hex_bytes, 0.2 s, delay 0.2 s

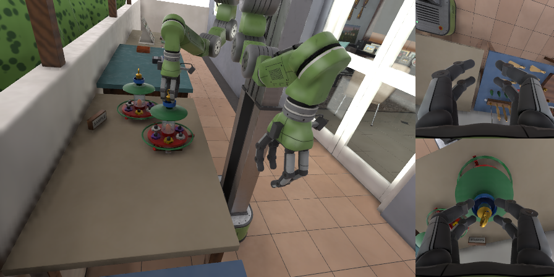R -104 379 867, -1 100 0, -10 0 -100, 35, tips 18 -25 146, 18 25 146, -18 25 147, -18 -25 147. L 199 327 394, 0 100 0, 39 0 -92, 36, tips 18 26 147, 18 -26 147, -18 -26 147, -18 26 147. Base. Camera 611, 7 54 84, 99 -13 0

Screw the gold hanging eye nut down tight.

7C38058088008045A5B86800800800800800800800800800800800800800800800800800800B68800800800800800800800800800800800800800800800
